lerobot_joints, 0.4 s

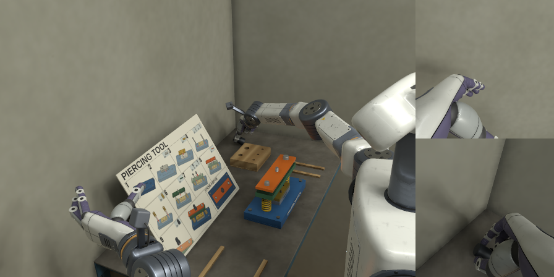R joints 88 71 -118 33 86 -31 75, 516 -874 857, 42 -6 -90, 2 -100 8, 11, tips 15 28 124, 16 64 125, 7 45 66, -10 41 58, -22 41 53. L joints 46 26 -24 120 36 -49 113, 586 46 1196, 28 -95 13, -96 -28 2, 96, tips 15 12 123, 21 -106 124, 4 -106 125, -13 -107 122, -28 -104 102. Torso joints 615. Base. Camera 218 643 1632, 24 -86 -45, -97 -24 -6
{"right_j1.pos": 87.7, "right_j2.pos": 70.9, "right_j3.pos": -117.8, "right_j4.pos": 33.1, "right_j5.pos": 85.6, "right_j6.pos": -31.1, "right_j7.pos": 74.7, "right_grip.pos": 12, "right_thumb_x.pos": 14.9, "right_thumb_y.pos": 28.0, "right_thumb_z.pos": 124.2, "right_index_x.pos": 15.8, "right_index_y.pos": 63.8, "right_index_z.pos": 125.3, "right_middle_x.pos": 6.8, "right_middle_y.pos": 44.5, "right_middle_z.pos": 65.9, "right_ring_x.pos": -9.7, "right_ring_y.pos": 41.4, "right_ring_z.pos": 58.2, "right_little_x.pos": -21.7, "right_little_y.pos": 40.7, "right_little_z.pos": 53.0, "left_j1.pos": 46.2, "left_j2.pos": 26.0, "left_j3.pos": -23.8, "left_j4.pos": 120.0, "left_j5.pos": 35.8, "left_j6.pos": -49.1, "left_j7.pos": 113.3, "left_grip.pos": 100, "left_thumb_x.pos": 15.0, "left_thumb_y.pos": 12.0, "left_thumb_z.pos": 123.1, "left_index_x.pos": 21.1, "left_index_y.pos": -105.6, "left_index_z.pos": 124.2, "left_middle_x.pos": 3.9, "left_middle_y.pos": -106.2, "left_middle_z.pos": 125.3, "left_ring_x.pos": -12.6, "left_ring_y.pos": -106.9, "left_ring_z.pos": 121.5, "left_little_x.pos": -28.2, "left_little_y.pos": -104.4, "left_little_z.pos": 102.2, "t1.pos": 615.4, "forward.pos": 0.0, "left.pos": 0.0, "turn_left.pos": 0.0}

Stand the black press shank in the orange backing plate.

{"right_j1.pos": 93.2, "right_j2.pos": 77.7, "right_j3.pos": -118.4, "right_j4.pos": 42.2, "right_j5.pos": 77.3, "right_j6.pos": -32.8, "right_j7.pos": 78.8, "right_grip.pos": 0, "right_thumb_x.pos": 15.6, "right_thumb_y.pos": 34.1, "right_thumb_z.pos": 123.2, "right_index_x.pos": 16.0, "right_index_y.pos": 56.9, "right_index_z.pos": 124.0, "right_middle_x.pos": 6.8, "right_middle_y.pos": 44.5, "right_middle_z.pos": 65.8, "right_ring_x.pos": -9.8, "right_ring_y.pos": 40.9, "right_ring_z.pos": 58.7, "right_little_x.pos": -21.5, "right_little_y.pos": 40.7, "right_little_z.pos": 52.9, "left_j1.pos": 46.2, "left_j2.pos": 26.1, "left_j3.pos": -23.8, "left_j4.pos": 120.0, "left_j5.pos": 35.8, "left_j6.pos": -49.1, "left_j7.pos": 113.4, "left_grip.pos": 100, "left_thumb_x.pos": 15.0, "left_thumb_y.pos": 12.0, "left_thumb_z.pos": 123.1, "left_index_x.pos": 21.1, "left_index_y.pos": -105.6, "left_index_z.pos": 124.2, "left_middle_x.pos": 3.9, "left_middle_y.pos": -106.2, "left_middle_z.pos": 125.3, "left_ring_x.pos": -12.6, "left_ring_y.pos": -106.9, "left_ring_z.pos": 121.5, "left_little_x.pos": -28.2, "left_little_y.pos": -104.4, "left_little_z.pos": 102.2, "t1.pos": 615.4, "forward.pos": 0.0, "left.pos": 0.0, "turn_left.pos": 0.0}
